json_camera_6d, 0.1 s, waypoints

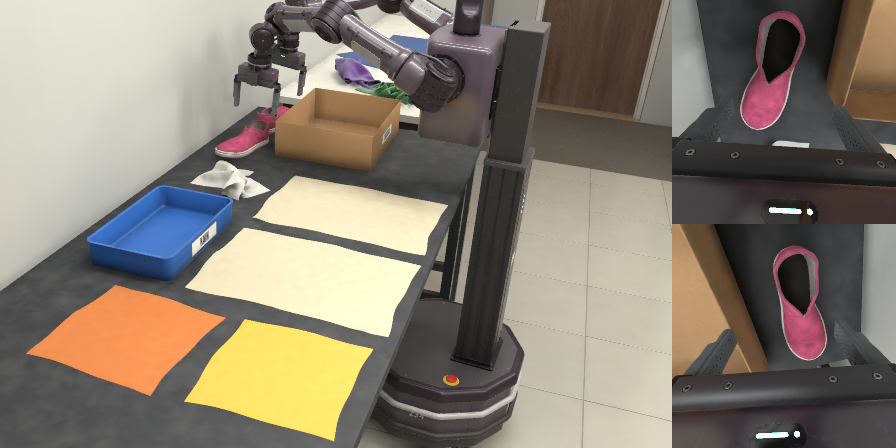R -169 -441 2401, -14 87 47, -89 -31 33, 110. L -239 -349 2214, -13 87 47, 94 26 -21, 110. Base. Camera 845, 6 -89 -45
{"right": {"position": [-0.169, -0.441, 2.401], "rotation": [-0.432, 0.373, -0.821, -0.892, -0.314, 0.326], "gripper": 0.110}, "left": {"position": [-0.239, -0.349, 2.214], "rotation": [0.310, -0.414, 0.856, 0.941, 0.261, -0.215], "gripper": 0.110}, "base": [0.000, 0.000, 0.000]}

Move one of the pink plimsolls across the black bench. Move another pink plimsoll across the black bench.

{"right": {"position": [-0.198, -0.424, 2.418], "rotation": [-0.303, 0.416, -0.858, -0.945, -0.248, 0.213], "gripper": 0.110}, "left": {"position": [-0.256, -0.337, 2.243], "rotation": [0.439, -0.373, 0.817, 0.889, 0.308, -0.338], "gripper": 0.110}, "base": [0.000, 0.000, 0.000]}
